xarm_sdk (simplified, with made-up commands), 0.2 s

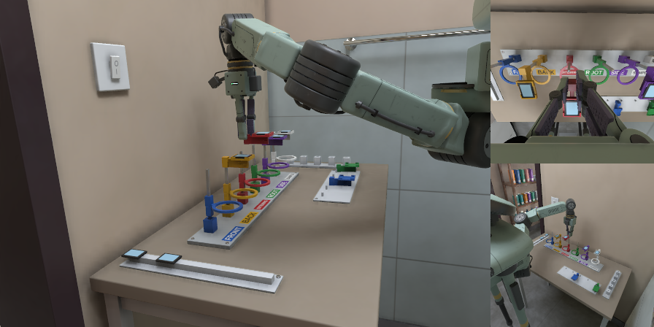R 707 15 196, -1 -1 -100, 6 -100 1, 13. Base. Camera 313 834 324, 42 -88 -22, -90 -42 -5
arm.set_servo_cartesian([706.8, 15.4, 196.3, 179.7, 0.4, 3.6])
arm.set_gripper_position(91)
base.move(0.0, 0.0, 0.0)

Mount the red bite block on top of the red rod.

arm.set_servo_cartesian([715.7, 22.2, 195.3, 180.0, 0.1, 3.6])
arm.set_gripper_position(2)
base.move(-0.1, -0.2, 0.0)
